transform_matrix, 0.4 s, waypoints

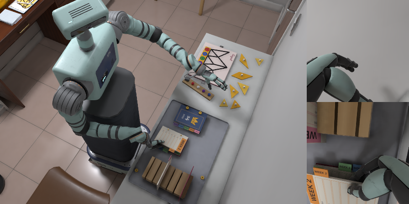R 392 -126 50, 75 55 -35, -20 -32 -93, 3, tips 13 31 104, 20 46 106, 5 46 105. L 593 199 227, 63 -20 -75, -72 22 -66, 81, tips 13 10 103, 18 -89 104, 3 -90 105. Base. Camera 546 -639 1438, -18 46 -87, 94 33 -2
right matrix: 0.626 -0.196 0.755 0.392 -0.768 -0.323 0.553 -0.126 0.135 -0.926 -0.353 0.050; gripper: 0.003; thumb: 0.013 0.031 0.104; index: 0.020 0.046 0.106; middle: 0.005 0.046 0.105
left matrix: -0.294 -0.719 0.630 0.593 -0.956 0.219 -0.196 0.199 0.003 -0.660 -0.752 0.227; gripper: 0.081; thumb: 0.013 0.010 0.103; index: 0.018 -0.089 0.104; middle: 0.003 -0.090 0.105
base: 0.000 0.000 0.000

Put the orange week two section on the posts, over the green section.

right matrix: 0.656 -0.349 0.669 0.386 -0.745 -0.443 0.499 -0.139 0.123 -0.826 -0.550 0.049; gripper: 0.016; thumb: 0.012 0.025 0.104; index: 0.019 0.054 0.105; middle: 0.005 0.055 0.105
left matrix: -0.294 -0.719 0.630 0.593 -0.956 0.219 -0.195 0.199 0.002 -0.660 -0.752 0.227
